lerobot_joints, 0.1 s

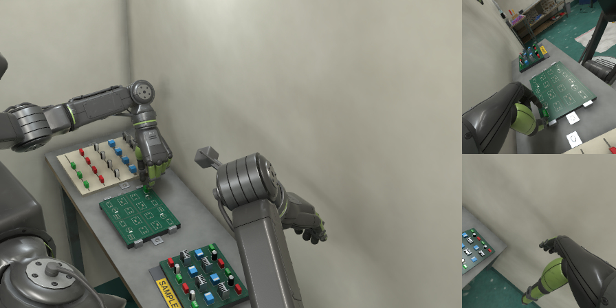R joints 65 67 -38 131 -111 98 -127, 411 -269 309, 0 0 -100, 100 0 0, 96, tips 15 -12 123, 21 106 124, 4 106 125, -13 107 122, -28 104 102. L joints 54 29 -37 46 82 -99 -90, 523 261 48, -12 1 -99, 15 99 0, 11, tips 16 -28 124, 16 -64 125, 6 -44 67, -10 -40 58, -22 -40 54. Torso joints 450. Base. Camera -88 -646 940, 57 57 -59, 73 -68 6
{"right_j1.pos": 65.1, "right_j2.pos": 66.6, "right_j3.pos": -38.2, "right_j4.pos": 131.5, "right_j5.pos": -110.7, "right_j6.pos": 97.6, "right_j7.pos": -127.0, "right_grip.pos": 100, "right_thumb_x.pos": 15.0, "right_thumb_y.pos": -12.0, "right_thumb_z.pos": 123.1, "right_index_x.pos": 21.1, "right_index_y.pos": 105.6, "right_index_z.pos": 124.2, "right_middle_x.pos": 4.0, "right_middle_y.pos": 106.3, "right_middle_z.pos": 125.3, "right_ring_x.pos": -12.5, "right_ring_y.pos": 106.7, "right_ring_z.pos": 121.6, "right_little_x.pos": -28.1, "right_little_y.pos": 104.4, "right_little_z.pos": 102.2, "left_j1.pos": 54.5, "left_j2.pos": 28.6, "left_j3.pos": -37.2, "left_j4.pos": 46.3, "left_j5.pos": 82.3, "left_j6.pos": -98.6, "left_j7.pos": -90.5, "left_grip.pos": 11, "left_thumb_x.pos": 15.8, "left_thumb_y.pos": -27.9, "left_thumb_z.pos": 124.3, "left_index_x.pos": 16.1, "left_index_y.pos": -63.8, "left_index_z.pos": 125.2, "left_middle_x.pos": 6.4, "left_middle_y.pos": -43.8, "left_middle_z.pos": 66.6, "left_ring_x.pos": -9.8, "left_ring_y.pos": -40.5, "left_ring_z.pos": 58.3, "left_little_x.pos": -21.6, "left_little_y.pos": -40.4, "left_little_z.pos": 54.1, "t1.pos": 450.4, "forward.pos": 0.0, "left.pos": 0.0, "turn_left.pos": 0.0}

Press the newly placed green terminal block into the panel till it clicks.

{"right_j1.pos": 65.1, "right_j2.pos": 66.6, "right_j3.pos": -38.2, "right_j4.pos": 131.5, "right_j5.pos": -110.7, "right_j6.pos": 97.6, "right_j7.pos": -127.0, "right_grip.pos": 100, "right_thumb_x.pos": 14.9, "right_thumb_y.pos": -12.0, "right_thumb_z.pos": 123.1, "right_index_x.pos": 21.1, "right_index_y.pos": 105.6, "right_index_z.pos": 124.3, "right_middle_x.pos": 3.9, "right_middle_y.pos": 106.3, "right_middle_z.pos": 125.3, "right_ring_x.pos": -12.6, "right_ring_y.pos": 106.7, "right_ring_z.pos": 121.6, "right_little_x.pos": -28.2, "right_little_y.pos": 104.3, "right_little_z.pos": 102.2, "left_j1.pos": 50.8, "left_j2.pos": 31.5, "left_j3.pos": -35.1, "left_j4.pos": 54.6, "left_j5.pos": 83.0, "left_j6.pos": -95.7, "left_j7.pos": -87.8, "left_grip.pos": 10, "left_thumb_x.pos": 15.3, "left_thumb_y.pos": -28.5, "left_thumb_z.pos": 124.3, "left_index_x.pos": 15.6, "left_index_y.pos": -63.9, "left_index_z.pos": 124.8, "left_middle_x.pos": 6.4, "left_middle_y.pos": -42.9, "left_middle_z.pos": 71.9, "left_ring_x.pos": -9.8, "left_ring_y.pos": -40.9, "left_ring_z.pos": 62.3, "left_little_x.pos": -20.8, "left_little_y.pos": -38.6, "left_little_z.pos": 56.7, "t1.pos": 450.4, "forward.pos": -0.1, "left.pos": 0.1, "turn_left.pos": 0.0}
